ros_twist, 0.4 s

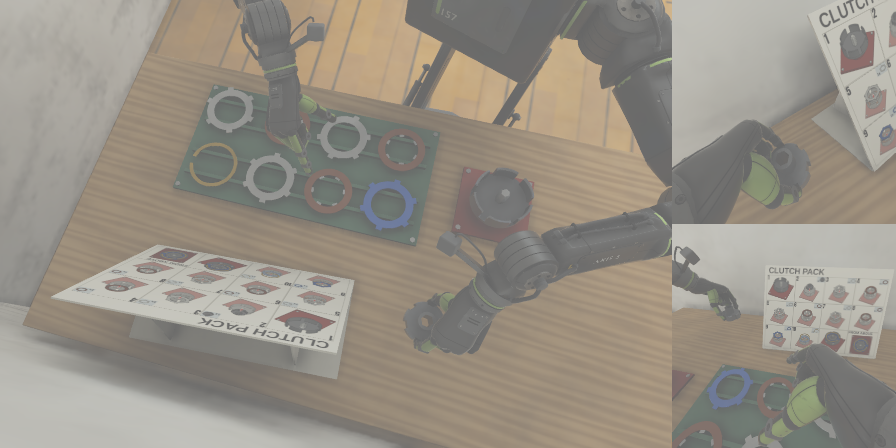R 438 -110 141, -13 56 -82, 97 24 1, 72, tips 15 -12 123, 16 106 124, 6 44 74, -10 40 67, -21 39 60. L 599 228 106, 7 -30 -95, -98 -21 0, 37, tips 15 -11 124, 15 -81 125, 6 -45 63, -10 -42 56, -22 -41 51. Base. Camera 728 163 881, -23 -20 -95, -58 82 -3

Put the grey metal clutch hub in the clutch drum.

right_twist: {linear: {x: 0.000, y: 0.000, z: 0.000}, angular: {x: 0.00, y: 0.00, z: 0.00}}
right_gripper: {position: 0.072}
right_thumb: {thumb_x: 0.000, thumb_y: 0.000, thumb_z: 0.000}
right_index: {index_x: 0.000, index_y: 0.000, index_z: 0.000}
right_middle: {middle_x: 0.000, middle_y: 0.000, middle_z: 0.000}
right_ring: {ring_x: 0.000, ring_y: 0.000, ring_z: 0.000}
right_little: {little_x: 0.000, little_y: 0.000, little_z: 0.000}
left_twist: {linear: {x: -0.001, y: -0.002, z: 0.004}, angular: {x: 0.00, y: 0.00, z: 0.00}}
left_gripper: {position: 0.022}
left_thumb: {thumb_x: 0.000, thumb_y: 0.000, thumb_z: 0.000}
left_index: {index_x: 0.000, index_y: 0.000, index_z: 0.000}
left_middle: {middle_x: 0.000, middle_y: 0.000, middle_z: 0.000}
left_ring: {ring_x: 0.000, ring_y: 0.000, ring_z: 0.000}
left_little: {little_x: 0.000, little_y: 0.000, little_z: 0.000}
cmd_vel: {linear: {x: 0.000, y: 0.000}, angular: {z: 0.000}}
